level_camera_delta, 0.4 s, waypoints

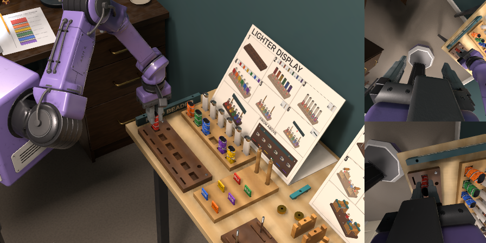R -85 1157 1232, 0 100 0, 86 0 51, 18. L -276 901 1372, 0 100 0, 86 0 -51, 94. Base. Camera 1225, 0 69 72, 100 0 0

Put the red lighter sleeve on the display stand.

R500506499500500500483 L500500500 B500500500
